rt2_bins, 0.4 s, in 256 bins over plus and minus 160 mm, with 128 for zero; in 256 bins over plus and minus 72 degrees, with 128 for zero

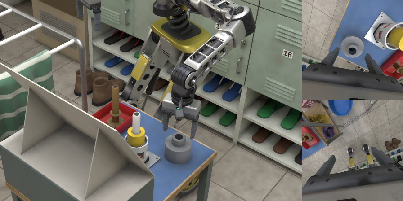R 403 25 247, 0 0 -100, 0 -100 0, 110. L 396 571 106, 0 0 -100, 54 -84 0, 80. Camera 1201 1475 1147, -48 -63 -61, -81 58 4

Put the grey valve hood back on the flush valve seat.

0 128 128 128 128 128 128 0 128 128 113 128 128 128 107
